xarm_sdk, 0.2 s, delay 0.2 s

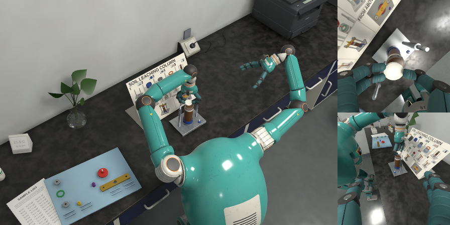R 417 -379 1145, 9 83 -55, 100 -8 4, 126, tips 0 -75 146, 12 74 147, -12 74 147. L 488 -65 999, -1 -3 -100, -59 -80 3, 32, tips 0 26 130, 12 -23 131, -12 -24 131. Base. Camera -676 599 2467, 59 -28 -76, -40 -92 2
right.set_servo_cartesian([416.7, -379.5, 1145.2, 176.2, -56.8, 88.4])
right.set_gripper_position(850)
right.move_thumb(0.0, -74.9, 145.6)
right.move_index(11.5, 73.6, 146.7)
right.move_middle(-11.5, 73.6, 146.7)
left.set_servo_cartesian([487.9, -65.0, 998.9, 178.4, -0.6, -36.4])
left.set_gripper_position(216)
left.move_thumb(0.0, 26.0, 129.7)
left.move_index(11.5, -22.7, 130.5)
left.move_middle(-11.5, -23.5, 131.0)
base.move(0.0, 0.0, 0.0)

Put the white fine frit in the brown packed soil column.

right.set_servo_cartesian([416.6, -379.3, 1145.4, 176.2, -56.8, 88.4])
left.set_servo_cartesian([486.1, -70.4, 989.7, 178.4, -1.1, -35.9])
left.set_gripper_position(115)
left.move_thumb(0.0, 22.2, 128.3)
left.move_index(11.5, -20.6, 130.2)
left.move_middle(-11.5, -21.2, 129.6)
base.move(-0.2, -0.1, 0.0)
